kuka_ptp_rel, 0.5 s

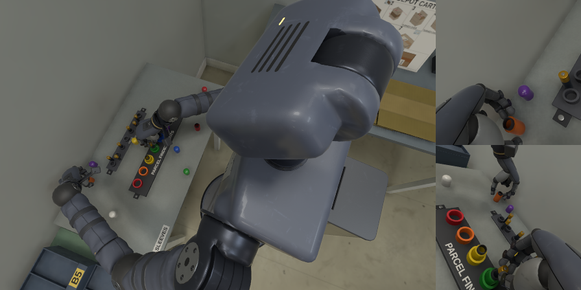R joints 20 20 -46 107 21 -66 17, 472 -9 944, 2 8 -100, 82 57 6, 3, tips 15 38 124, 24 58 126, 6 53 125, -10 42 56, -22 41 51. L joints 33 26 -33 70 39 -52 -3, 639 228 896, 0 0 -100, -94 34 0, 35, tips 15 -21 124, 24 -72 125, 6 -72 125, -10 -40 66, -22 -39 59. Torso joints 855. Base. Camera 96 153 1777, 14 -31 -94, -90 -44 0

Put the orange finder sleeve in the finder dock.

R: PTP_REL {A1 -0.71, A2 -0.06, A3 -0.29, A4 -1.55, A5 -0.49, A6 1.98, A7 -0.38}
R: GRIP(0.0)
R: SET_thumb({thumb_x -0.1, thumb_y -1.5, thumb_z 0.8})
R: SET_index({index_x 0.3, index_y -1.3, index_z -0.5})
R: SET_middle({middle_x 0.1, middle_y 1.1, middle_z 0.7})
L: GRIP(35.3)
